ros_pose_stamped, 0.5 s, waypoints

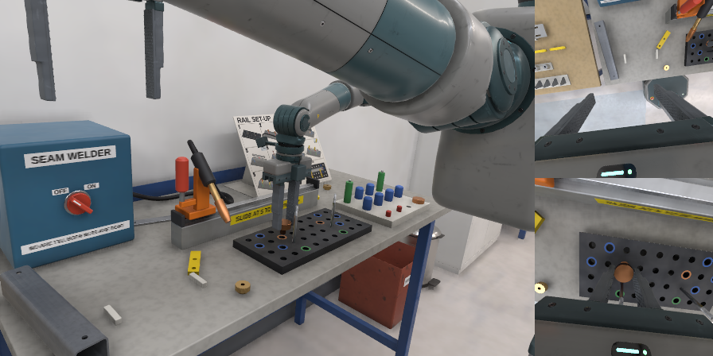R 491 44 64, 0 0 -100, -1 -100 0, 39. L 419 510 399, 0 0 -100, 0 -100 0, 128. Base. Camera -98 726 444, 67 -69 -28, -71 -71 6
right_pose: {position: {x: 0.4915, y: 0.0440, z: 0.0635}, orientation: {x: 1.000, y: -0.004, z: 0.000, w: 0.001}}
right_gripper: {position: 0.0391}
left_pose: {position: {x: 0.4194, y: 0.5099, z: 0.3985}, orientation: {x: 1.000, y: 0.000, z: -0.001, w: 0.001}}
left_gripper: {position: 0.1280}
base: {forward: 0.0000, left: 0.0000, turn_left: 0.000}

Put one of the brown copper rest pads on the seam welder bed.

right_pose: {position: {x: 0.4932, y: 0.0440, z: 0.0525}, orientation: {x: 1.000, y: 0.000, z: -0.001, w: 0.001}}
right_gripper: {position: 0.0291}
left_pose: {position: {x: 0.4195, y: 0.5102, z: 0.3984}, orientation: {x: 1.000, y: 0.000, z: 0.000, w: 0.000}}
